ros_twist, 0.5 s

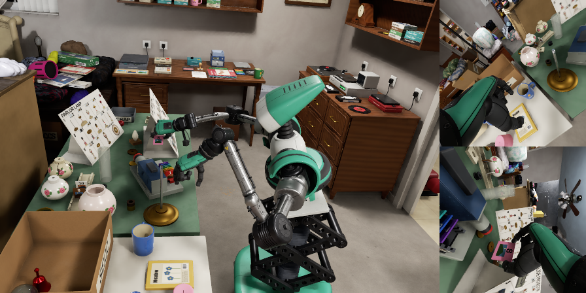R 681 -235 924, 35 -60 -72, 93 34 17, 30, tips 15 16 124, 14 76 125, 6 45 63, -10 43 56, -22 42 51. L 479 325 1045, 0 -1 -100, -100 -1 0, 37, tips 15 -11 124, 15 -83 126, 6 -43 74, -10 -40 66, -21 -39 60. Base. Camera 398 1304 1701, -2 -89 -46, -100 -3 8

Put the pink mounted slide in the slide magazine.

right_twist: {linear: {x: -0.039, y: 0.072, z: -0.049}, angular: {x: -0.03, y: -0.04, z: 0.24}}
right_gripper: {position: 0.014}
right_thumb: {thumb_x: 0.000, thumb_y: 0.000, thumb_z: 0.000}
right_index: {index_x: 0.000, index_y: 0.000, index_z: 0.000}
right_middle: {middle_x: 0.000, middle_y: 0.000, middle_z: 0.000}
right_ring: {ring_x: 0.000, ring_y: 0.000, ring_z: 0.000}
right_little: {little_x: 0.000, little_y: 0.000, little_z: 0.000}
left_twist: {linear: {x: 0.000, y: 0.000, z: 0.000}, angular: {x: 0.00, y: 0.00, z: 0.00}}
left_gripper: {position: 0.037}
left_thumb: {thumb_x: 0.000, thumb_y: 0.000, thumb_z: 0.000}
left_index: {index_x: 0.000, index_y: 0.000, index_z: 0.000}
left_middle: {middle_x: 0.000, middle_y: 0.000, middle_z: 0.000}
left_ring: {ring_x: 0.000, ring_y: 0.000, ring_z: 0.000}
left_little: {little_x: 0.000, little_y: 0.000, little_z: 0.000}
cmd_vel: {linear: {x: 0.000, y: 0.000}, angular: {z: 0.000}}
